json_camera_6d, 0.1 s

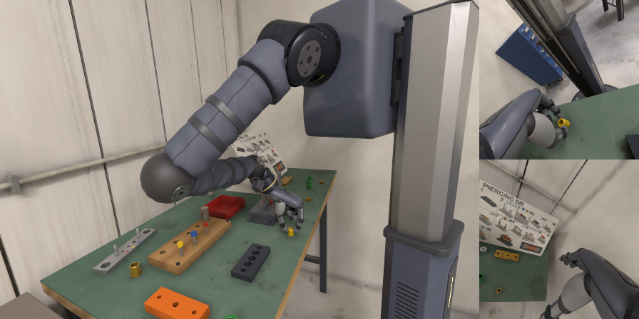R 440 -280 1097, 8 97 21, -62 -12 78, 96, tips 15 -12 123, 21 106 124, 4 106 125, -13 107 122, -28 104 102. L 157 210 690, 8 97 21, -99 5 15, 4, tips 15 -32 124, 17 -59 125, 6 -44 71, -10 -40 62, -21 -39 56. Base. Camera 1206, -8 -97 -21
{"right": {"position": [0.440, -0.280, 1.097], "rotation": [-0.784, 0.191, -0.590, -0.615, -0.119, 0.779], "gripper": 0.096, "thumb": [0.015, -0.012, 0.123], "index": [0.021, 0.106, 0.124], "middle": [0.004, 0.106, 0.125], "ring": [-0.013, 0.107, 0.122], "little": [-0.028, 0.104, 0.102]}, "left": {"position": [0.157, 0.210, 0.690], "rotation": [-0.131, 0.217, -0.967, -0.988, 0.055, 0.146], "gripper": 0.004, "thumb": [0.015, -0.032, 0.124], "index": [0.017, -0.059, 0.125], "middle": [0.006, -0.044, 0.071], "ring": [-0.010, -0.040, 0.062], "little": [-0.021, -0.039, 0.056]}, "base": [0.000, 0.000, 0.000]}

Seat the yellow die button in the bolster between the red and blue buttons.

{"right": {"position": [0.440, -0.280, 1.097], "rotation": [-0.784, 0.191, -0.590, -0.615, -0.120, 0.779], "gripper": 0.096, "thumb": [0.015, -0.012, 0.123], "index": [0.021, 0.106, 0.124], "middle": [0.004, 0.106, 0.125], "ring": [-0.013, 0.107, 0.122], "little": [-0.028, 0.104, 0.102]}, "left": {"position": [0.157, 0.209, 0.690], "rotation": [-0.131, 0.217, -0.967, -0.988, 0.055, 0.146], "gripper": 0.000, "thumb": [0.017, -0.047, 0.119], "index": [0.019, -0.043, 0.119], "middle": [0.006, -0.044, 0.067], "ring": [-0.010, -0.040, 0.059], "little": [-0.021, -0.039, 0.053]}, "base": [0.000, 0.000, 0.000]}
